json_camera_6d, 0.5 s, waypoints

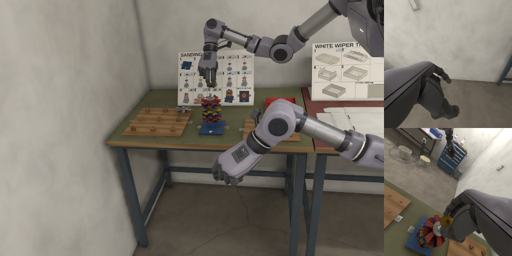R 93 -201 1385, 10 87 47, -28 48 -83, 26, tips 15 27 124, 22 66 126, 5 68 125, -12 42 56, -28 39 51. L 106 132 861, 3 65 76, 94 -28 21, 36, tips 15 -11 124, 24 -82 126, 5 -43 74, -11 -40 66, -27 -38 59. Base. Camera 1494, -10 -88 -47
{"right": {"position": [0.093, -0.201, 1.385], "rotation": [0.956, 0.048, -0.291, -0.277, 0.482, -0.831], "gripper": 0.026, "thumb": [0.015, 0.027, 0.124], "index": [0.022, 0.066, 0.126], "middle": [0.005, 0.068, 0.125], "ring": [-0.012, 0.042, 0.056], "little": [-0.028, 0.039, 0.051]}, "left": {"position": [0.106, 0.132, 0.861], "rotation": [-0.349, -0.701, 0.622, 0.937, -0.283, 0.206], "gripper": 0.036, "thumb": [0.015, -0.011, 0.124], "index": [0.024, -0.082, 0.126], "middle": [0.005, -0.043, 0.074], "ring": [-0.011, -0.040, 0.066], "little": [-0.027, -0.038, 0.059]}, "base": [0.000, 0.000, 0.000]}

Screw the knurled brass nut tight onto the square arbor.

{"right": {"position": [0.080, -0.183, 1.391], "rotation": [0.972, 0.014, -0.236, -0.213, 0.485, -0.848], "gripper": 0.011, "thumb": [0.019, 0.049, 0.118], "index": [0.021, 0.055, 0.122], "middle": [0.005, 0.058, 0.121], "ring": [-0.012, 0.043, 0.056], "little": [-0.028, 0.040, 0.050]}, "left": {"position": [0.107, 0.132, 0.861], "rotation": [-0.349, -0.702, 0.621, 0.937, -0.285, 0.204], "gripper": 0.036, "thumb": [0.015, -0.011, 0.124], "index": [0.023, -0.082, 0.126], "middle": [0.005, -0.044, 0.073], "ring": [-0.011, -0.040, 0.066], "little": [-0.027, -0.038, 0.059]}, "base": [0.000, 0.000, 0.000]}
